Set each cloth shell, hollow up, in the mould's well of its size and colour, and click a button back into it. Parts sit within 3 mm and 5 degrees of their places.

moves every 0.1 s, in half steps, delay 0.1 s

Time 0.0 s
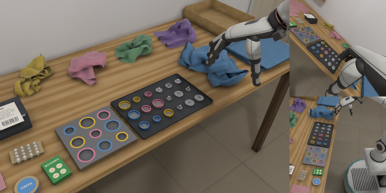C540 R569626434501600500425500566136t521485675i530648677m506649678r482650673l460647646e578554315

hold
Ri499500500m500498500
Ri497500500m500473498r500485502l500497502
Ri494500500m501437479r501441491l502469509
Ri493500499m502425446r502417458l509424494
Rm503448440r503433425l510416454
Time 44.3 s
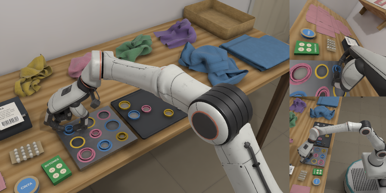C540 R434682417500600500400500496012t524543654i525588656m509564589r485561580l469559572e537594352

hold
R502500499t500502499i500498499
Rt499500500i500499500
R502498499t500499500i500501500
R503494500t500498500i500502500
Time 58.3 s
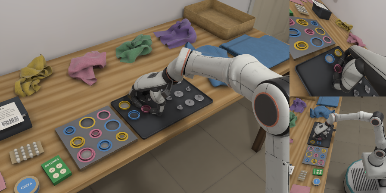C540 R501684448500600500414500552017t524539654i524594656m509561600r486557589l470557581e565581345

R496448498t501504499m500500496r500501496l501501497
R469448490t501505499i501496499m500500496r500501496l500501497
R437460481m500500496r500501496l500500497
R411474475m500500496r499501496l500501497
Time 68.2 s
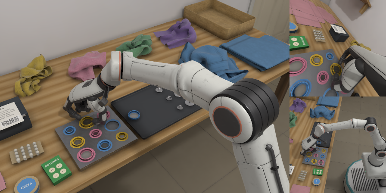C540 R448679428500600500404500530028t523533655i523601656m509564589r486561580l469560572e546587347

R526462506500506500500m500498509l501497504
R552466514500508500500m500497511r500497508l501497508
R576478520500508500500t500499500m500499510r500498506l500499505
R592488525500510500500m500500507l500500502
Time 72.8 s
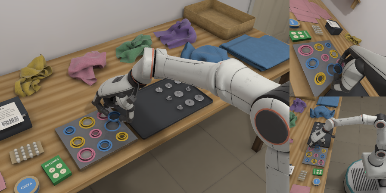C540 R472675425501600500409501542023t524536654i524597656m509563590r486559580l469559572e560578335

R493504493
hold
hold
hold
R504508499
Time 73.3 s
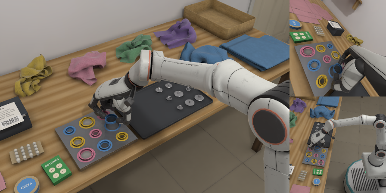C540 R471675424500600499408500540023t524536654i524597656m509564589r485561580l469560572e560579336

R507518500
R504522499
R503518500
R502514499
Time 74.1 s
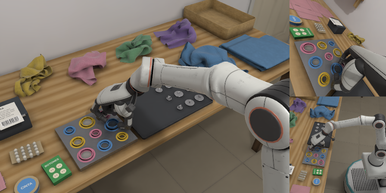C540 R471681425500600499409500540023t524536654i524597656m509564589r485561580l469560572e559579337

hold
R502498499t500502500i500498500
R502500499t499500500i500499500
R502498499t500499500i500501500
R502494499t500498500i500502500
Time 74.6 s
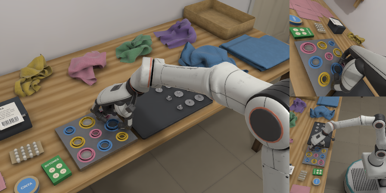C540 R471682425500600499409500540025t523535655i524598656m509564589r485561580l469560572e559579337

R502486499t500498500i500503500
R502478499t500497500i500502501
R503464500t500498501m500499504r500499502l500499502
R508452501500496500500m500498509r501496505l501496504
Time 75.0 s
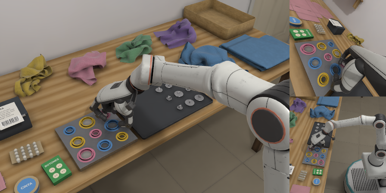C540 R471677425500600499409500540029t523532655i524601657m509564590r485560580l469559573e560579336

R531452512500494500500i499501500m500497511r500497509l500498506
R557460525500494500500m500499510r500499506l502497506
R577474536500492500500m500500506r500500503l501499507
R586482542500492500500m500501504r500500503l501499506
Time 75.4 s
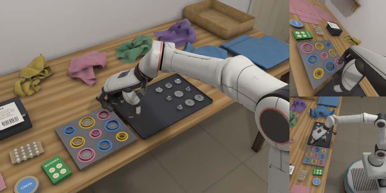C540 R482669430500600500407500536029t523531656i523602657m509561603r486557588l470555581e564578335

R590490544500492500500r500500503l500500503
R592494542500492500500r500500503l500500502
R592498542499494498500r500500503
R591498541499494498500
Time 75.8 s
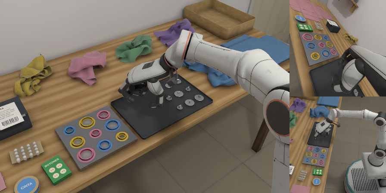C540 R502667439499600500405499530029t523531656i523602657m509562605r486557592l469555585e568578339

R591498541499492498500
R591500541499492498500
R592500542499494498500
R590502544499494498500
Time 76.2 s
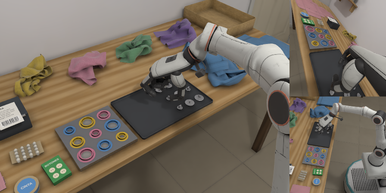C540 R521667448499600500403499525029t523531656i523602657m509562605r486557593l469555585e572581345

R590504544500492500500
R585508540500492500500
R572510532500494497500
R555510525500494497500
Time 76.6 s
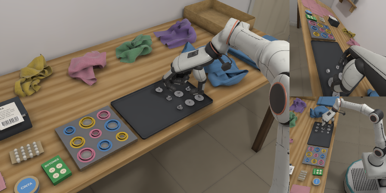C540 R539669457499600500402499520029t523531656i523602657m509562605r486557593l469555585e576585354

R533510516499494498500
R520510508
R510506503
R502500499502500499500
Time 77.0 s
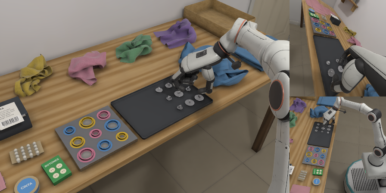C540 R545671460500600499401500517029t523531656i523602657m509562605r486557593l469555585e578587358

hold
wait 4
R499498498
hold
hold
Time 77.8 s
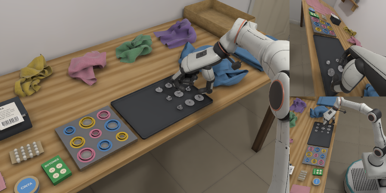C540 R544671460500600500401500517029t523531656i523602657m509562605r486557593l469555585e578587358

hold
R500506497t501505499i501494499
R499514496t501511499i501489499
R499520496i501489499
R499518496t500510500i501489500
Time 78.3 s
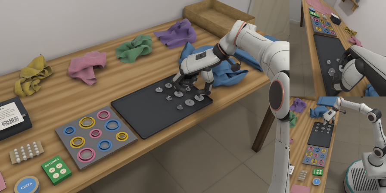C540 R544674460500600500401500517015t524541655i524592656m509562605r486557593l469555585e578587358

R500520497t500507500i500495500
R500522497t500502500i500499500
R500526497t500500498i501494498m500500499r500500499l501501498
R500526497t500497500i500498500m500500501r500500501l501500500
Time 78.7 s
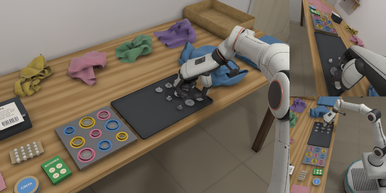C540 R544680459500600500401500517007t524546654i525586656m509562605r486557593l470555584e578588359

R500522497t500502500r500500501
R499516498t501509497i501493497m500500498r500500499l500500499
Rt500502500i500500501m499500500r499500500l500501500
Rt500503499i500497499m499500500r500500499l500500499
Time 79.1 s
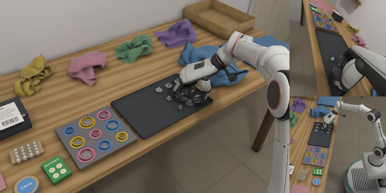C540 R544684459500600500401500517000t525551653i526581655m509562604r486557593l470556584e578589360

R502498499t499497502i499504502m500500502r500500501l500500501
Rt500499501m500500501
hold
Ri500501500
Rt500505501i501495500
Rt500505500
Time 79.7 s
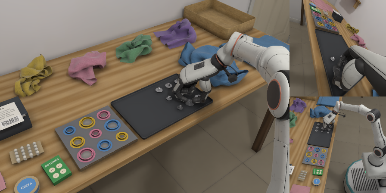C540 R544684460500600500401500517003t524549654i525585657m509562606r486557594l469556585e578589360

Rt500505500i500495500
Rt500503500i500495500
Rt500503500i500495500
Rt500503500i500498500
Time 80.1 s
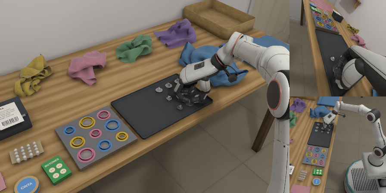C540 R544683460500600500401500517000t524554655i526579657m509561605r486557594l469556585e578589360

Rt500501499i500498498m500500499r500500499l501500499
Rt501502498i501496497m500500496r500500496l501500496
R500494497m500500495
R500484497t501503498i501496498m500500495r500500496l501501496
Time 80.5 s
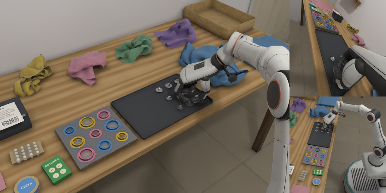C540 R544683460500600500401500517000t524555654i526577656m509562603r486557591l470556582e578589360

R499468498500502500500m500500495r500500496l501501496
R499452498500506500500m500500496r500501496
R485446486500512500500m500500496r500501496l500501497
R458452466500516500500m500500496r500501496l500501497
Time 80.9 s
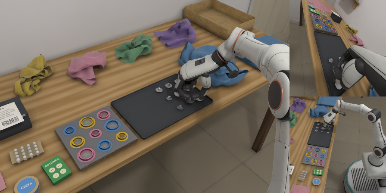C540 R544676459500600500402500520000t525555654i527577656m509562596r486557586l470557578e577586356

R433466447500520500500
R417480436500520500500m500501497r499502498l500501498
R412488432500520500500
R410492432500520500500
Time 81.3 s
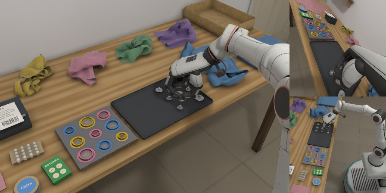C540 R529670448500600500406500534000t525555654i527577656m509562592r486559582l469558575e573579340

R412494432500520500500
R412496432500520500500
R412496432500520500500
R412496432501520502500
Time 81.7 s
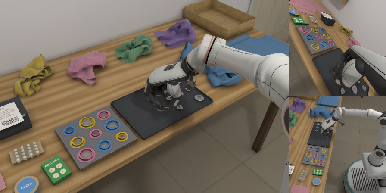C540 R510669434501600499413501548000t525555654i527577656m509563592r486559582l469559574e571575326

R415498433501520502500
R415498433500520500500
R413500434500520500500
R415500436500520503500
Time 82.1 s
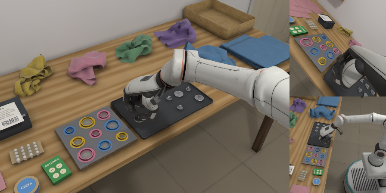C540 R491669419501600500421501561000t525555654i527577656m509563592r486559582l469559574e572574318

R417500436500520503500
R419500438500520500500
R417504439500520500500
R416506437500520503500
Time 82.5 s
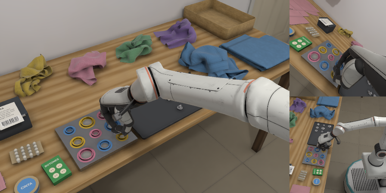C540 R472669405501600500431500572000t525555654i527577656m509563592r486559582l469559574e570574317

R421508441500520503500
R435510451501520502500
R453514465501518502500
R470512479500514503500
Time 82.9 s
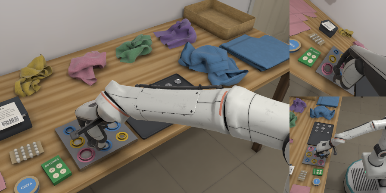C540 R456672393500600501442500581000t525555654i527577656m509563592r486559582l469559574e563575318

R487510489498508501500
hold
R500500500
hold
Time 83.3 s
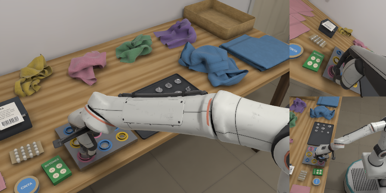C540 R453674391500600500446500584000t525555654i527577656m509563592r486559582l469559574e562575319

hold
hold
hold
R504498499500502500500
hold
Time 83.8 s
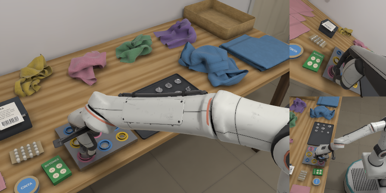C540 R453674391500600500446500584000t525555654i527577656m509563592r486559582l469559574e562575319

R503498500
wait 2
R500510503
R498520504
R500524503
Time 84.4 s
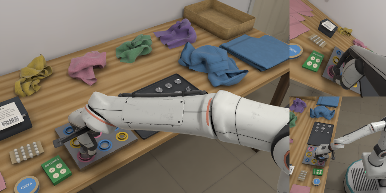C540 R453675391500600500447500585000t525555654i527577656m509563592r486559582l469559574e560575320

R500520500
R500514500
R500510500
R503508500
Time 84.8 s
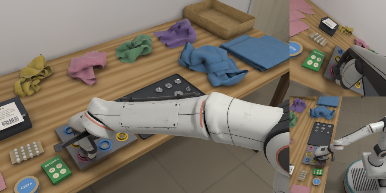C540 R452679392500600500447500585000t525555654i527577656m509563592r486559582l469559574e559576320

hold
hold
R502502499
R502496499i500498500m500501500r500501499
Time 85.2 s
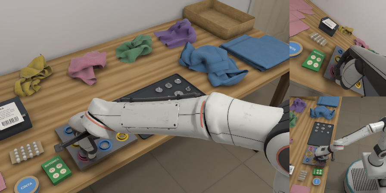C540 R452679392499600500447499585000t525554653i527576655m509563591r486559582l469559574e559576320

R503490498
R503488498
R503490498
R503498498
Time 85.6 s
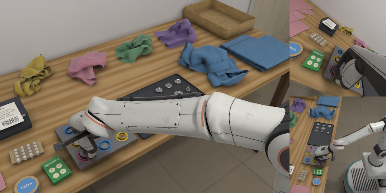C540 R453677391500600500447500585000t525555654i526577656m509563591r486560582l469559574e560576320

R503504498
R502510499
R502512499
R502510499
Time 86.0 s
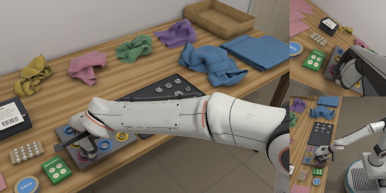C540 R453679391500600500447500585000t525555654i526577656m509563591r486560582l469559574e560576320

R503504500
hold
hold
hold
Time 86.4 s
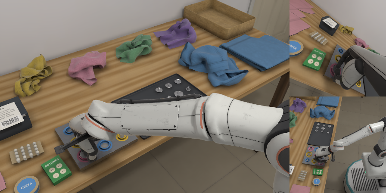C540 R453680391500600500447500585000t525555654i526577656m509563591r486560582l469559574e560576320

R502500499t500502500i500499500
Rt500500499i500499500
R500498500t500499500i500501500
R501494502t500498500i500502500
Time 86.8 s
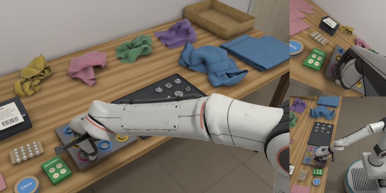C540 R453680391500600500447500585000t524553654i526577657m509563591r486560582l469559574e559576320

R503484500t501498500i500503500
R503476500t500497500i499503500
R496476505i499504500m500499503r500499502l500499502
R491484511m500500503r500500505l500500504
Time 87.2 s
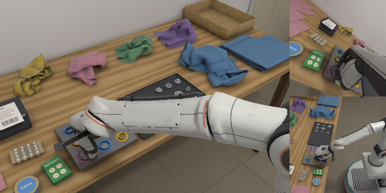C540 R453676392500600500447500585000t525551654i526582657m509563592r486560582l469558575e560575320

R490496514i500502500m500497507r500500506l500500505
R494506512m500497507r500500505l500500504
R499512506m500498506l501497505
R501516502r500500503l501498504
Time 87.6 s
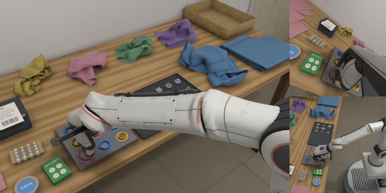C540 R451677394500600500447500585000t524550654i526584657m509560600r486559589l469557581e558576321

R502522499m500500503r500500503l501498504
R503526498t500499501m500501503r500499502l501500502
R503536498r500499502
R503544498t501499504m500501502r500499501
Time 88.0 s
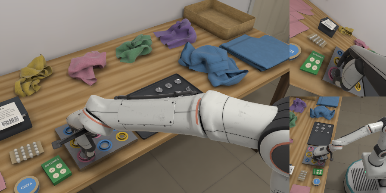C540 R451679393499600500446499584000t523551650i526584657m509561604r486559592l470556585e557576322

R503550498m499501502r500499501
R503556498t502498508r500499501
Rt503497509
R503554500t504496511
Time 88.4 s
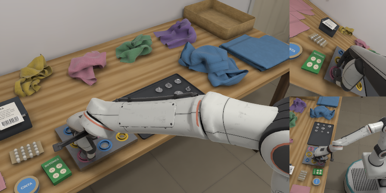C540 R451679393498600500446499584000t522553648i526584657m508561605r486557593l470556585e557576322

Rt504494512
Rt505494513
R502550503t505493514
R498530504t506492514
R493508505
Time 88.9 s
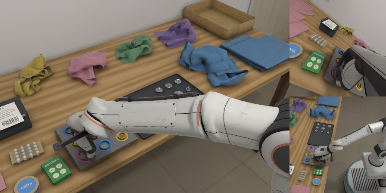C540 R451679393498600500446500584000t522552651i526584657m508561605r486557593l470556585e557576322

R493484505t507492510
R496466505
R509460509
R526464516t497503495
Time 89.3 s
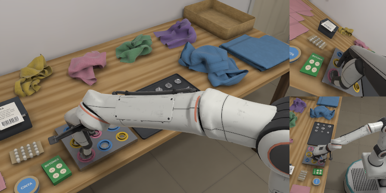C540 R449673394500600500447500584007t529544662i526584657m508561605r486557593l470556585e558576321

R553474533t496505493
R575482550t496504494
R588490558500502500500t498502497
R591494558
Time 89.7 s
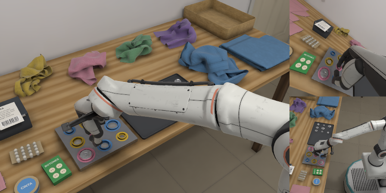C540 R462668403500600500447500585002t525549656i526584657m508561605r486557593l470556585e566575319

R590494556
R588496558500502500500
R588498558
R588498558
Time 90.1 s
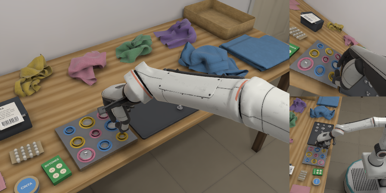C540 R481668416499600500448500585001t524550655i526584657m508561605r486557593l470556585e571574317

R587498556
R587500556
R588500558
R588500558502502499500
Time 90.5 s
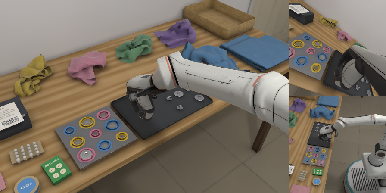C540 R500667428499600500448500586001t524550655i526584657m508561605r486557593l470556585e573574318

R585502557
R585504557
R587504556
R584506556502502499500
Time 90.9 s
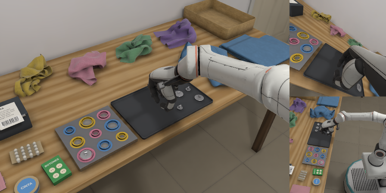C540 R518668441499600500449500586001t524550655i526584657m508561605r486557593l470556585e573574323

R570508546
R556512536
R535512522499502498500
R520510510
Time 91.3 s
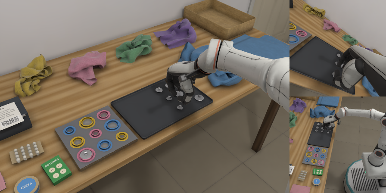C540 R533670451499600500450500586001t524550655i526584657m508561605r486557593l470556585e574575329

R508504504502502499500
hold
hold
hold
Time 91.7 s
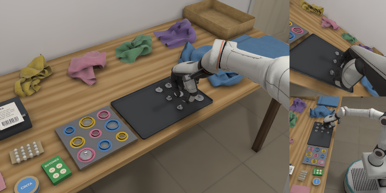C540 R534672452500600500451500587001t524550655i526584657m508561605r486557593l470556585e574575329

hold
hold
R499500498
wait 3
R502512499
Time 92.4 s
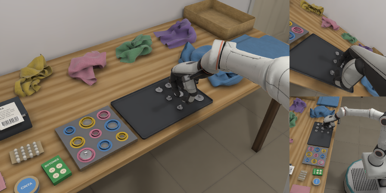C540 R534672452500600500451500587001t524550655i526584657m508561605r486557593l470556585e574575329

R502528499
R503540500
R503542500
R502536499
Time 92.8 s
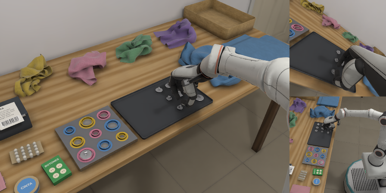C540 R534678452500600499451501587001t524550655i526584657m508561605r486557593l470556585e573576332

R502524499i501500500
R500512497
hold
R500498500
